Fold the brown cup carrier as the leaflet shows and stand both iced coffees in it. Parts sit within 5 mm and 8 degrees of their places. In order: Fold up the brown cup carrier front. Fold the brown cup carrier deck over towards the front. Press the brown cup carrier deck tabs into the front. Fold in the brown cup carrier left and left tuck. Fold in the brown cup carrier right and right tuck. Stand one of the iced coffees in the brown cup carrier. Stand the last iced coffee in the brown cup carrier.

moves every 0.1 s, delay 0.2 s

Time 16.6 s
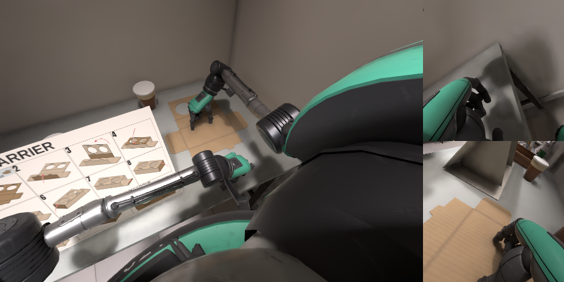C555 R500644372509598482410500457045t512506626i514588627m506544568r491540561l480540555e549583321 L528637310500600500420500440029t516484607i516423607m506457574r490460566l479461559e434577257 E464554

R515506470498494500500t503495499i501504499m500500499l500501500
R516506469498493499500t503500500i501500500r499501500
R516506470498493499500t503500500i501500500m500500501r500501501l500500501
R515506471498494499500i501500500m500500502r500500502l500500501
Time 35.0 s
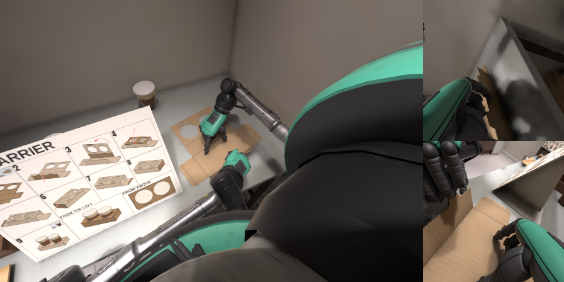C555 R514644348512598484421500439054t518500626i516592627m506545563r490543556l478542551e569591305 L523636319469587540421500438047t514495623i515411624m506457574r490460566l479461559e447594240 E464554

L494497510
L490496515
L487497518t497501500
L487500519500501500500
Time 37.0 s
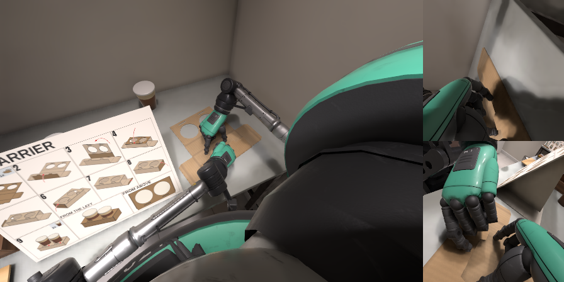C555 R514644348512598484421500439054t517500626i516592627m506545563r490543556l478542551e569591305 L513643332464581547421500439047t513496623i515411624m506457574r490460566l479461559e446593243 E464554

L511480488494500495500
L512485486495500497500i501500500
L514492485t498500500
L515495484t499500500
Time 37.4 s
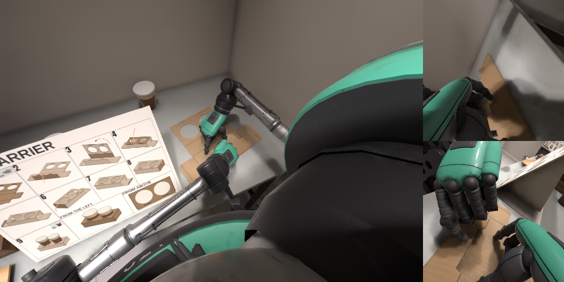C555 R514644348512598484421500439054t518500626i516592627m506545563r490543556l478542551e569591305 L516637328469586541421500439047t515496623i515410624m506457574r490460566l479461559e444592243 E464554

L515495483
L513495485t501500500i499500500
L508497492
hold
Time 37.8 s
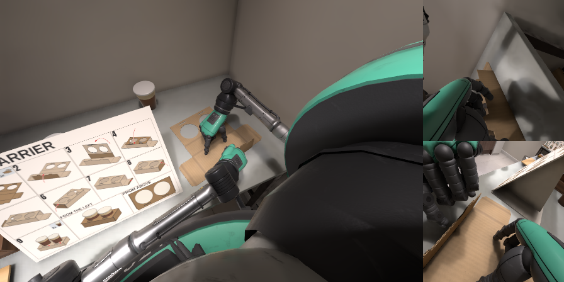C555 R514644348512598484421500439054t518500626i516592627m506545563r490543556l478542551e569591305 L521634322469586540421500439047t514496623i516410624m506457574r490460566l479461559e446593241 E464554

hold
hold
hold
hold
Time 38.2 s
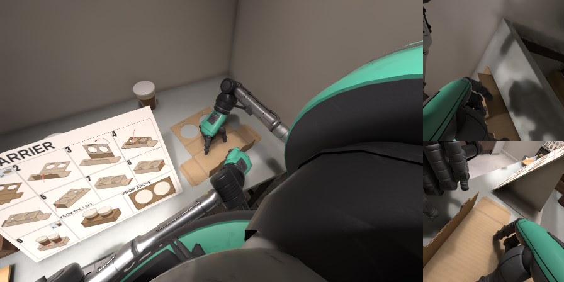C555 R514644348512598484421500439054t518500626i516592627m506545563r490543556l478542551e569591305 L523633319469586540421500439047t515496623i515410624m506457574r490460566l479461559e447594240 E464554

L500501504
hold
hold
hold
R500502502502501502500t498514501i500485501 L502496500
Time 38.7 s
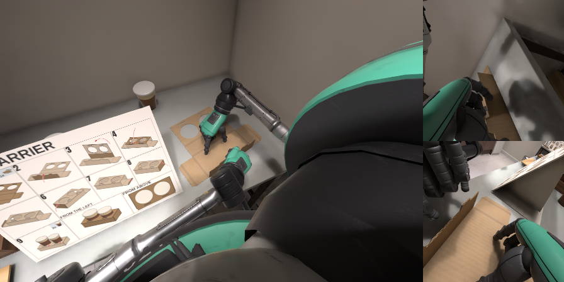C555 R514644348512598484421500439054t518500626i516592627m506545563r490543556l478542551e569591305 L523634320469586540421500439047t515496623i515410624m506457574r490460566l479461559e447594241 E464554

R498492506506501505500t499531500i501469499m500500501r500499501l500500501 L503490498
R495489512510500508500t501544495i503457493 L504487496
R493491514512500510500t502533493i503470492 L504487494
R491494514513500511500t501515493i501489495m500501500r500501499l500500499 L505488493500501500500
R491496514514500511500t498458501i497544503m500499508r500498506l501498505 L505489492
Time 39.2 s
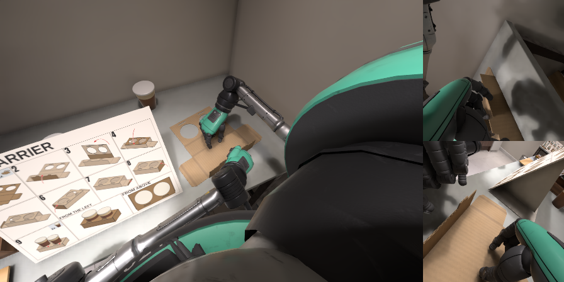C555 R512641350505600494421500439000t517536625i518555624m506544564r490542557l478542552e571591302 L524630318469587540421500439047t515496623i515410624m506457574r490460566l479461559e447594240 E464554

R492497512512500510500 L504493492500501500500
R496499507t498465501m500499505 L503497495
Rm500500504r500500502l500500502
Rr500500502l500500502 L500500500
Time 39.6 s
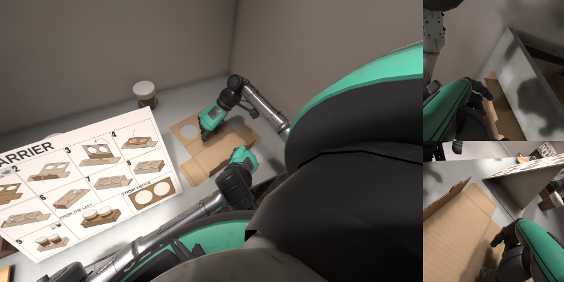C555 R509640357491599511421500439048t516505625i515591626m506543571r490540562l479539556e573592300 L526626315470586540420500440047t515496623i515410624m506457574r490460566l479461559e448594240 E464554

Rm500500503r500500502 L500500500
R498499503503500502500r500500502l500500502 L501499497500501500500
R495499508507500506500r500500502 L503498493500502500500
R492499512510500508500 L505499489500503500500
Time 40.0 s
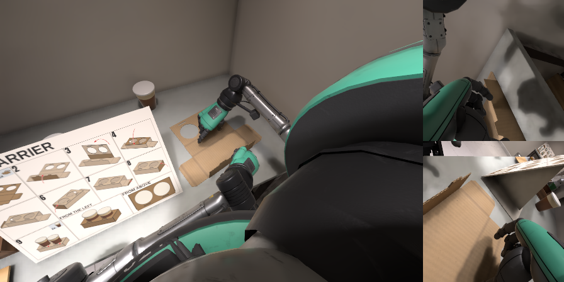C555 R509640357491599512421500439057t515498625i515595626m506543574r490540565l478539558e573592299 L526626315470586540420500440047t515496623i515410624m506457574r490460566l479461559e448594240 E464554

R491500513512500509500 L505499489500503500500
R489503517511500508500 L504499492
R484507523509500507500 L501500496
R484507521506500505500
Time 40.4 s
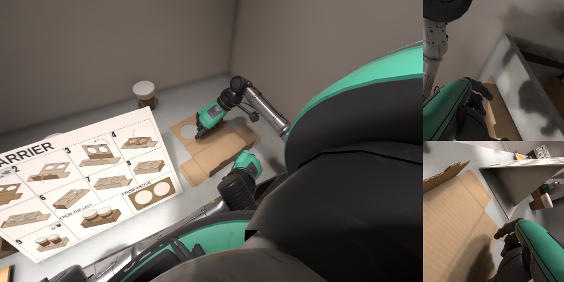C555 R505639362480595526421500439057t515498625i515595626m506543574r490540566l478539559e572593297 L528625311471586541418500443047t515496623i515410624m506457574r490460566l479461559e447595239 E464554

R491504511
hold
R501500499 L501499499
hold
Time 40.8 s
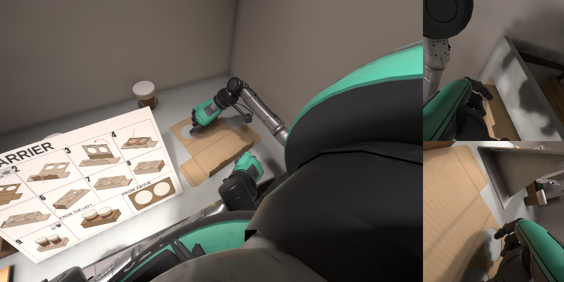C555 R500642369475591532421500439057t515498625i515595626m506543574r490540566l478539560e569594300 L528625310471586541418500443047t515496623i515410624m506457574r490460566l479461559e447595238 E464554

hold
hold
L499500499
hold
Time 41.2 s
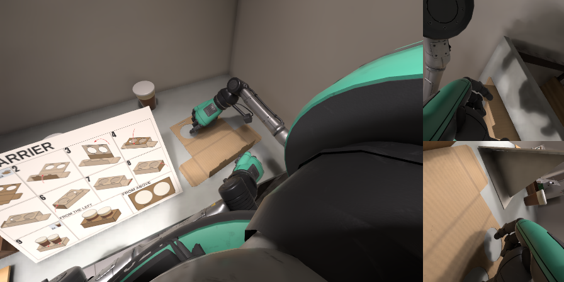C555 R500642369475591532421500439057t515498625i515595626m506543574r490540566l478539560e569594300 L528625310471586541418500443047t515496623i515410624m506457574r490460566l479461559e447595238 E464554

L500499498
hold
hold
hold
